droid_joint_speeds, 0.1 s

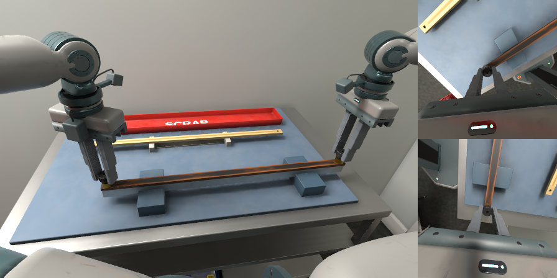R joints 127 38 -120 120 113 -72 156, 499 -182 97, 0 0 -100, 100 9 0, 27. L joints -35 111 43 125 108 -86 -154, 443 407 96, 0 0 -100, -36 -93 0, 27. Torso joints 568. Base. Camera 35 223 479, 81 -9 -58, -8 -100 3

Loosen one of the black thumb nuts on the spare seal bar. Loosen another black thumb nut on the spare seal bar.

[-0.05, 0.02, 0.08, 0.01, -0.05, -0.04, -0.40, 1.00, 0.04, 0.00, -0.06, -0.02, 0.01, 0.01, 0.41, 1.00, 0.000, 0.000, 0.000, 0.00]
